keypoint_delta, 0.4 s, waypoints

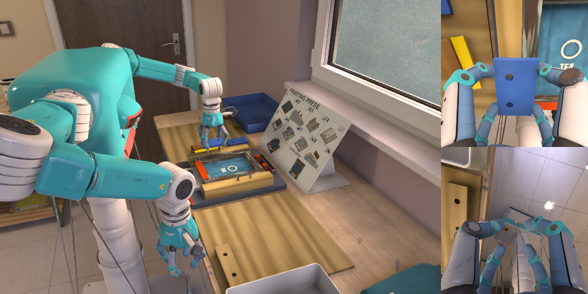R -107 581 536, 0 100 0, -97 0 23, 40, tips 0 -27 123, 27 0 123, 0 27 123, -27 0 123. L -48 593 1138, 0 100 1, 88 0 -48, 73, tips 0 45 123, 40 0 123, 0 -41 123, -44 0 123. Base. Camera 703, -2 48 88, 100 3 0

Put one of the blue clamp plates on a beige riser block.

R500500500503500500495500502t500500499i500500500m500500500r500500500 L501504498488499508513500492t500489498i484500496m500517497r517500497 B500500500
